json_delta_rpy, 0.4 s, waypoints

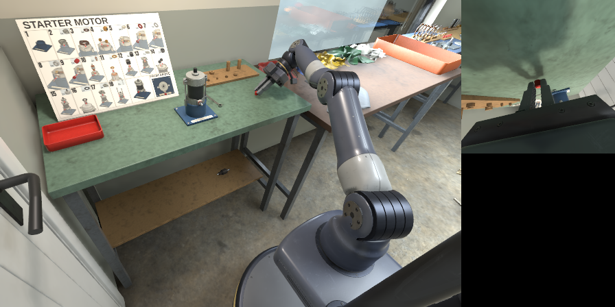R 694 -125 875, 9 71 -70, -99 14 0, 13. Base. Camera 2 481 1353, 59 -43 -69, -51 -85 9

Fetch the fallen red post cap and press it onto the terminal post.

{"arm": {"position": {"x": -0.2, "y": 1.7, "z": -1.6}, "grip": 0.07}, "base": {"forward": 0.2, "left": 0.0, "turn_left": 0.0}}
